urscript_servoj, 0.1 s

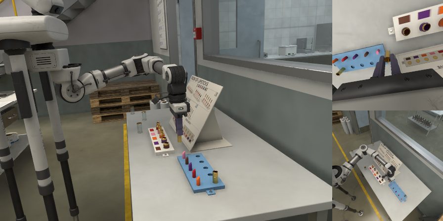R joints -27 102 92 107 79 85 100, 669 -222 110, 0 0 -100, 0 100 0, 16. Torso joints 651. Base. Camera 479 -1170 459, 14 95 -26, 98 -17 -7
servoj([-0.4650, 1.7863, 1.5977, 1.8685, 1.3763, 1.4796, 1.7516])
rq_move(218)
set_torso([0.651])
set_base([0.000, 0.000, 0.0000])

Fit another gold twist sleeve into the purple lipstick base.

servoj([-0.6156, 1.7961, 1.5686, 1.9894, 1.3626, 1.4830, 1.7796])
rq_move(255)
set_base([0.000, 0.000, 0.0001])
